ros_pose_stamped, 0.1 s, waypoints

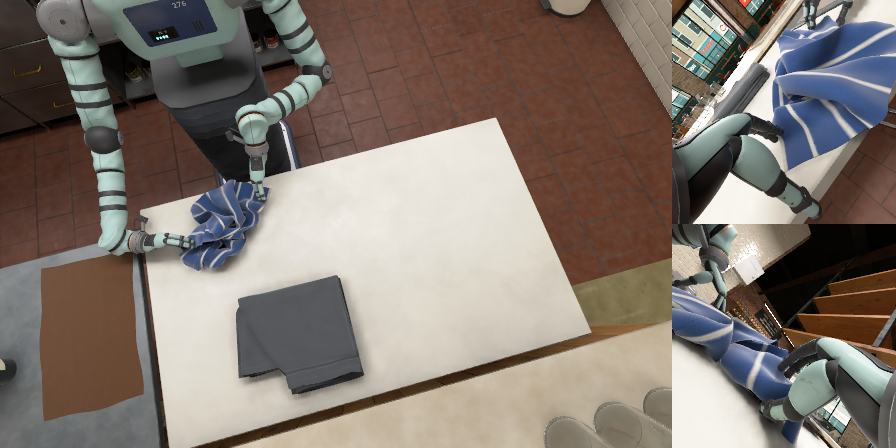R 564 -157 883, 29 75 -59, 21 55 80, 41, tips 13 12 104, 18 66 105, 3 66 105. L 430 85 874, 5 -1 -100, -98 19 -5, 81, tips 12 11 103, 18 -90 104, 3 -90 105. Base. Camera 930 230 1943, -28 4 -96, 25 97 -4
right_pose: {position: {x: 0.5643, y: -0.1574, z: 0.8834}, orientation: {x: 0.163, y: 0.878, z: 0.443, w: 0.084}}
right_gripper: {position: 0.0412}
right_thumb: {thumb_x: 0.0125, thumb_y: 0.0125, thumb_z: 0.1044}
right_index: {index_x: 0.0175, index_y: 0.0662, index_z: 0.1052}
right_middle: {middle_x: 0.0034, middle_y: 0.0664, middle_z: 0.1052}
left_pose: {position: {x: 0.4299, y: 0.0855, z: 0.8736}, orientation: {x: -0.635, y: 0.772, z: -0.021, w: 0.017}}
left_gripper: {position: 0.0806}
left_thumb: {thumb_x: 0.0124, thumb_y: 0.0109, thumb_z: 0.1031}
left_index: {index_x: 0.0181, index_y: -0.0896, index_z: 0.1040}
left_middle: {middle_x: 0.0031, middle_y: -0.0901, middle_z: 0.1055}
base: {forward: 0.0000, left: 0.0000, turn_left: 0.000}

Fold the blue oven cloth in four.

right_pose: {position: {x: 0.5641, y: -0.1562, z: 0.8830}, orientation: {x: 0.163, y: 0.881, z: 0.437, w: 0.081}}
right_gripper: {position: 0.0404}
right_thumb: {thumb_x: 0.0126, thumb_y: 0.0120, thumb_z: 0.1044}
right_index: {index_x: 0.0175, index_y: 0.0664, index_z: 0.1052}
right_middle: {middle_x: 0.0035, middle_y: 0.0663, middle_z: 0.1051}
left_pose: {position: {x: 0.4299, y: 0.0854, z: 0.8737}, orientation: {x: -0.635, y: 0.772, z: -0.021, w: 0.017}}
left_thumb: {thumb_x: 0.0124, thumb_y: 0.0110, thumb_z: 0.1033}
left_index: {index_x: 0.0181, index_y: -0.0896, index_z: 0.1042}
left_middle: {middle_x: 0.0032, middle_y: -0.0901, middle_z: 0.1055}
base: {forward: -0.0008, left: -0.0004, turn_left: 0.000}
